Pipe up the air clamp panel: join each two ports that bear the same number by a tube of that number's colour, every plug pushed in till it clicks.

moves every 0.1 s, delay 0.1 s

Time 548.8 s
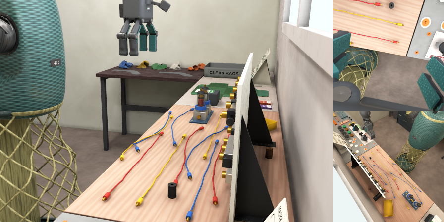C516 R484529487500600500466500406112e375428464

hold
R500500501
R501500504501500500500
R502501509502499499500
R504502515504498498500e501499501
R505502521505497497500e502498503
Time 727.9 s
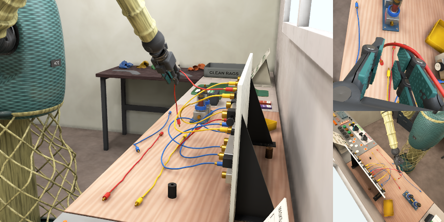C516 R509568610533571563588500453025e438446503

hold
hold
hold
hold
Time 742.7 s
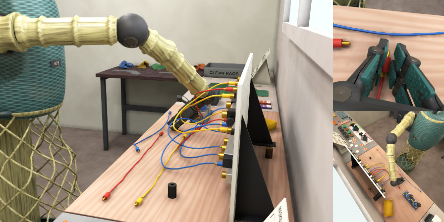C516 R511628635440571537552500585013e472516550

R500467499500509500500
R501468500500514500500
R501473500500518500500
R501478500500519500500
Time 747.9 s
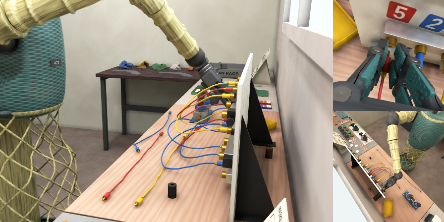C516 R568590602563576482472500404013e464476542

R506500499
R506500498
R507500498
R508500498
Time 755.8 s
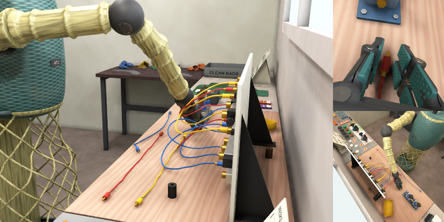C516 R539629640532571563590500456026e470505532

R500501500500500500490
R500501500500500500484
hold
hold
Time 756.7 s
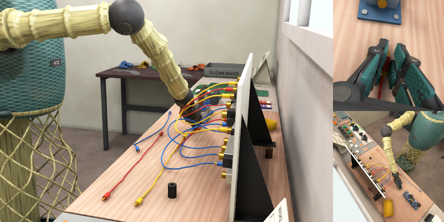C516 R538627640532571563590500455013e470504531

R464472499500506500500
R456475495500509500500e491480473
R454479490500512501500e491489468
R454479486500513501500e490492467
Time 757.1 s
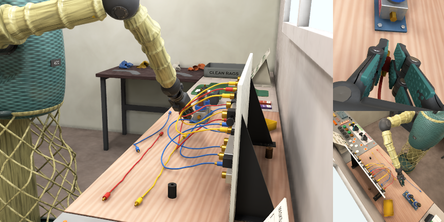C516 R527616639536571561586499449013e467493524

R456477483500513500500e489491469
R458475481500514500500
R460474479501514500500
R464470478500514500500
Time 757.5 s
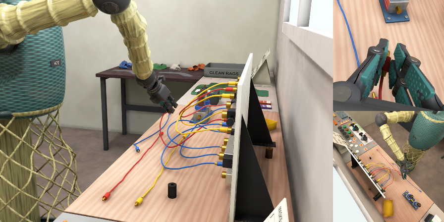C516 R505605631549571551572499431013e462488510

R470464478500514500500e486473485
R479459480500514501500e484466489
R489453483500514501500e481460493
R499451485500514500500e479454499
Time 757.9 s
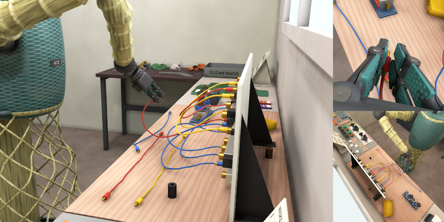C516 R491589622559570540556500417013e456478502

R508450487500514500500e478454503
R517451490499514500500e480458506
R526455491499514500500
R536462492500514500500
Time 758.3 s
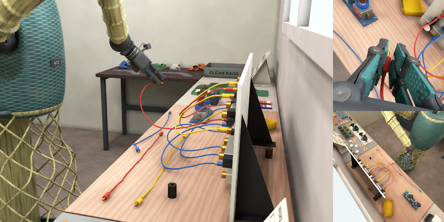C516 R493570616565571528540500408013e446459502

R543471493500514500500e493482514
R548481495500515500500e502494517
R552489496500515500500e509502520
R554496497500514499500
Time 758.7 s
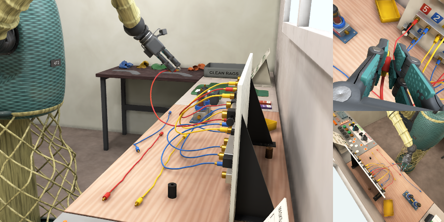C516 R512555612569571511516500401013e443450508

R553500497500514499500
R552503497500514499500
R553506495500514499500e519518525
R552511493500514499500e520523523
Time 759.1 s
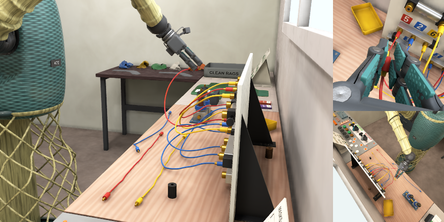C516 R532554611570571498498500400013e449453519

R550515491500513499500e519526523
R545516490500510499500e517526519
R539515490500506499500
R530510492
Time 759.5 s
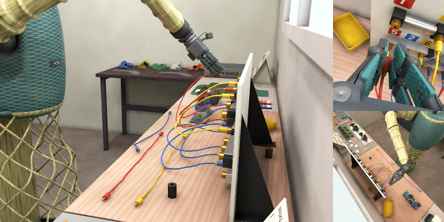C516 R557559607568571483476500403013e457464528

R521505494
R511502496
hold
hold
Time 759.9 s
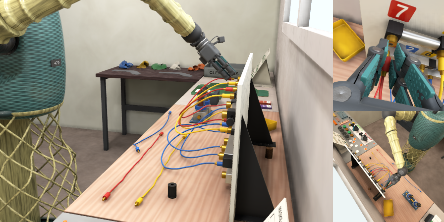C516 R567562605568571482474500403013e460469530

hold
R501499499
R503499499500501500500
R504499499
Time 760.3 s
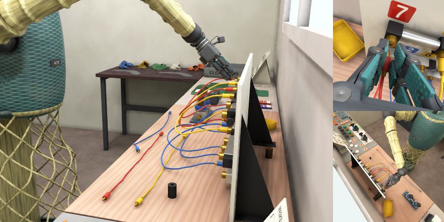C516 R567562604569570482474500403013e460469530

R504499499
R505499499
R506500498
R506500498
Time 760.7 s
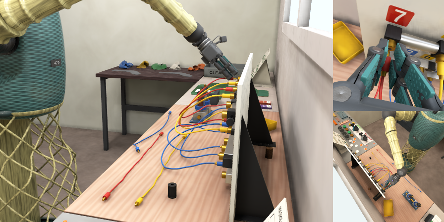C516 R569562604568571481473500404013e461470531

R506500499
R507499498
R511500497
R513500497
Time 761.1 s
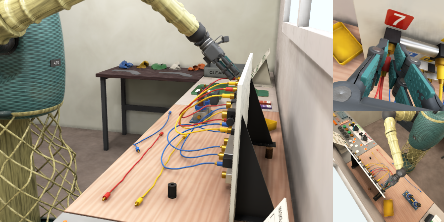C516 R571562603568571481473500404013e461471531

R514500496499500499500
R517500496
R519501495
R519501495
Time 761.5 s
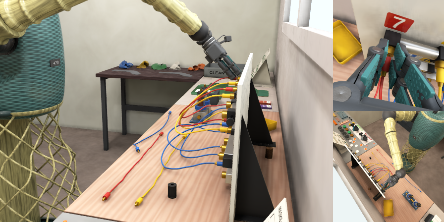C516 R572562603565573481473499404013e462473532

hold
hold
hold
R519501494
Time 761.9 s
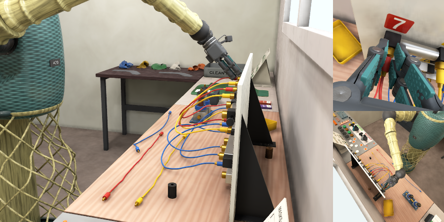C516 R573562603565574481473499404013e462473532

R521501494
R521501494
hold
hold
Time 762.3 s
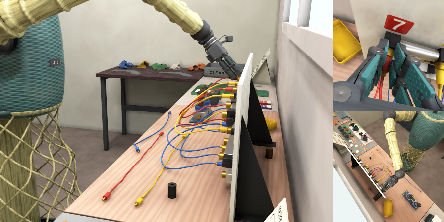C516 R573562603564574481473498404013e462474532

hold
R513501496
R506501499
R502501500
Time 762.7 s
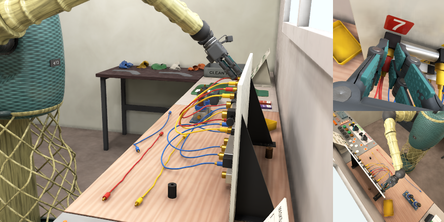C516 R573562603566573481473499404013e462473532

R499501501
R499501501
hold
hold
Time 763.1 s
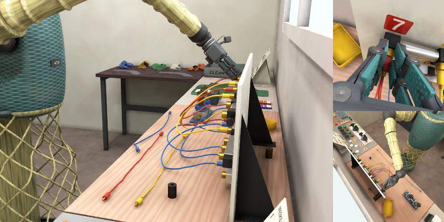C516 R573562603568571481473499404013e461472532

R499501501500500500513
hold
hold
hold
R495494501
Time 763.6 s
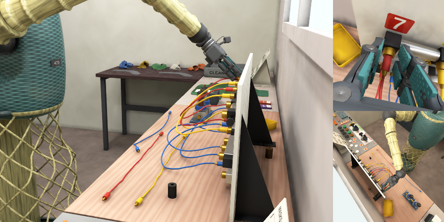C516 R573562603568571481473499404026e461472532

R486485504
R477479501500501500500
R470478492500503500500e487478484
R468484478500506500500
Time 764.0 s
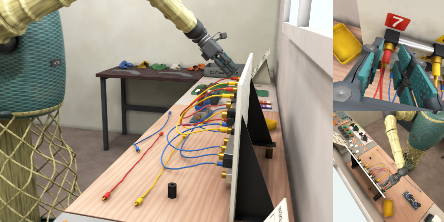C516 R569558604568571481473500404026e459466530

R469493464500510500500
R470500455500512501500
R471502453500514501500
R471503452500515501500
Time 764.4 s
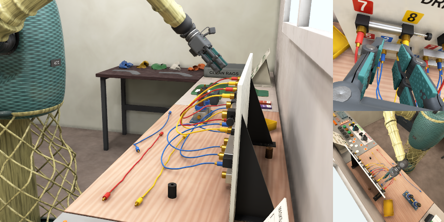C516 R554553590565570472461500408026e452458520

R472503453500514500500
R472503452500514500500e486493475
R471503452500515501500e486494475
R471503452499515501500e486493477
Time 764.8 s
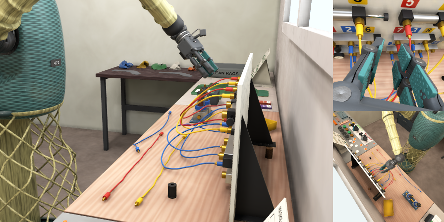C516 R542554572559570461445501417026e446453509

R472503452499515501500e485493477
R472503453500514501500e484495476
R471503452500514500500e483495476
R471503452499515500500e483495476
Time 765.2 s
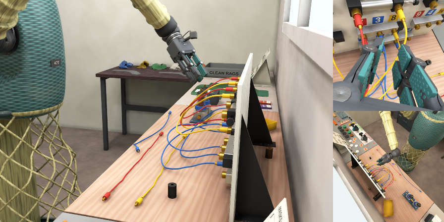C516 R528555549548571448426500432026e439450498

R471503453499515501500e483497476
R471503453500515501500
R471503452500514500500
R471503451499514500500
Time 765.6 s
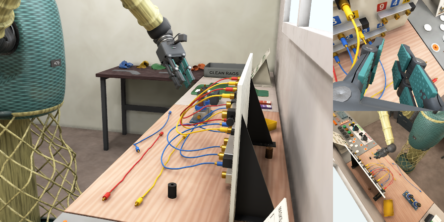C516 R516556528536571439414500449026e430448487

R471503452500515501500
R472503453500515501500e479502474
R472504453499515501500e479504473
R472509454499514500500
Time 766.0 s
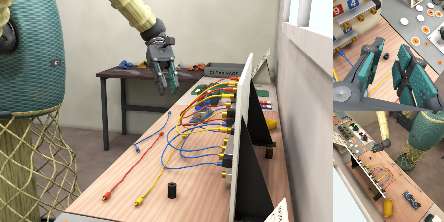C516 R503558507522571433405500469026e421448476

R474517456500514500500
R477528462500514500500
R483538470500514500500
R489546479499514501500
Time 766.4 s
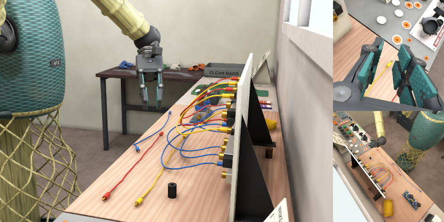C516 R491565488508571430401501489026e414452466

R494551487499514501500e525533497
R497553493500514500500
R498553495500514500500
R499552495500512500500
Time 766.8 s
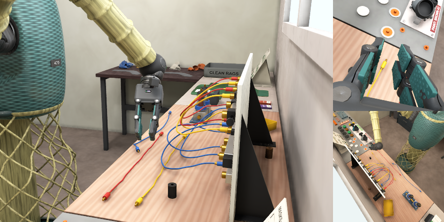C516 R488587481492570429401500511026e424466464

R499549496500509500500
R498542497500506499500
R499532498500503499500
R499519499e504516497
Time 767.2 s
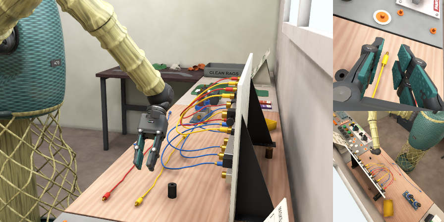C516 R487607479482570431403500525026e434481466

R500507500e500508496
Re499501498
hold
hold
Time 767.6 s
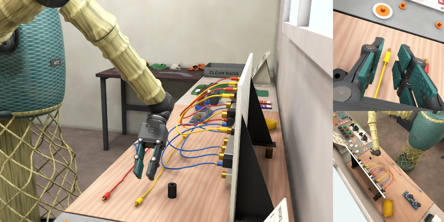C516 R487614478481570431404500527026e436486465

R495510491501502500500
R491521482501504500500
R491527482501505500500
R494527487501504500500
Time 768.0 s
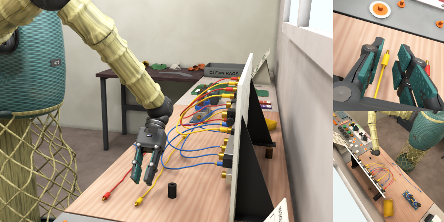C516 R485618475479571432404500529026e435489463

R497522494500502500500
R499515499
R499508501
hold
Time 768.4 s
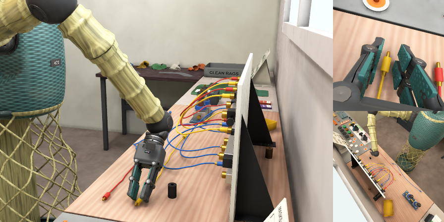C516 R484628471476571434406500533026e436496462

hold
R500501500500500500474
hold
hold
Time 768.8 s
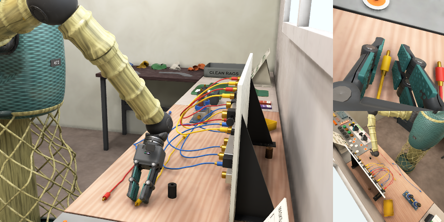C516 R484629471476571434406500533026e436496462

hold
hold
hold
R500488497
R500474494
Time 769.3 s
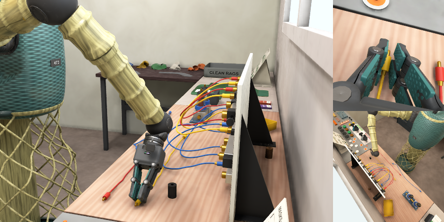C516 R484629471476571434406500533013e436496462

R497460492500497500500
R493452490500493500500
R489449487500489500500e465460485
R487450486500485500500e460461484
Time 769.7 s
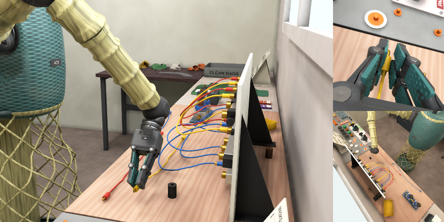C516 R482613468481571433404500528013e428483458

R484451485499484501500e456461484
R483451485499484501500
R483451486499484500500
R483451486499484500500
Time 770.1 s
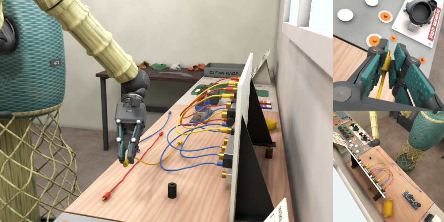C516 R476591461497571430400500504013e408466451

R483451486500484500500
R483451487500484500500e433478485
R482451492499484501500e432483487
R481451499499484501500
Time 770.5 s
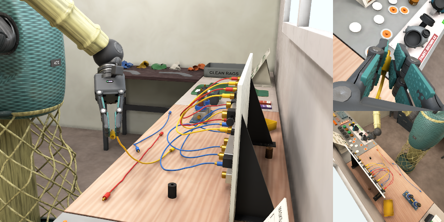C516 R469572455513571431402501482013e380453444

R483454513499484500500
R488461526499484500500
R507481532500484500500
R528501530500484501500e518498504
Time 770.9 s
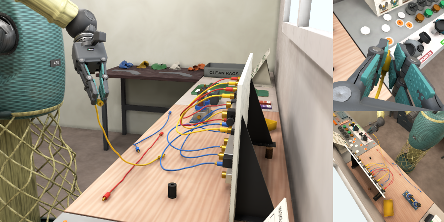C516 R461552458530571436410500457013e354447442

R542518520500483501500
R547527509500483500500
R546530504501483499500
R545531503501482499500
